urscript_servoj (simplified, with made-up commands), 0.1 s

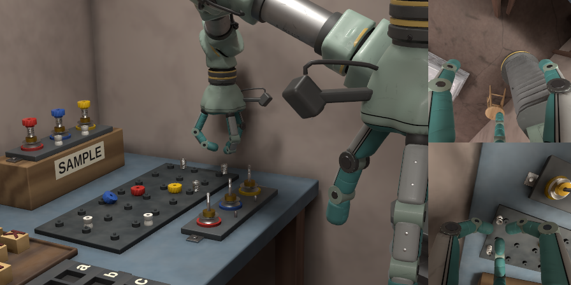R joints 140 51 86 90 37 66 15, 31 -718 61, 0 0 -100, 97 26 0, 24, tips 0 -20 132, 17 10 132, -17 10 132. L joints 116 25 -87 97 -108 126 -59, 444 87 258, 0 0 -100, 0 -100 0, 142, tips 0 82 147, 71 -41 147, -71 -41 147. Torso joints 252. Base. Camera 826 362 468, -56 -78 -28, -81 59 -2
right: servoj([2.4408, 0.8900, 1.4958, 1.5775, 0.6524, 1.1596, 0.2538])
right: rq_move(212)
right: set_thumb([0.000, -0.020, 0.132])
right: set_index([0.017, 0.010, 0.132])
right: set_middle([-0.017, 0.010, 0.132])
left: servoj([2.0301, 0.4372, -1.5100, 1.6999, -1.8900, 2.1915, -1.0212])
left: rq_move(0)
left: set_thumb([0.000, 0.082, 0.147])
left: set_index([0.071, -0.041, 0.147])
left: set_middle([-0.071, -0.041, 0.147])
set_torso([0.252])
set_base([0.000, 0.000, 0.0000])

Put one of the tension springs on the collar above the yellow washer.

right: servoj([2.4112, 0.9349, 1.5579, 1.5771, 0.7054, 1.0922, 0.2572])
right: rq_move(221)
right: set_thumb([0.000, -0.017, 0.131])
right: set_index([0.014, 0.008, 0.130])
right: set_middle([-0.014, 0.008, 0.130])
set_base([0.000, 0.000, 0.0002])
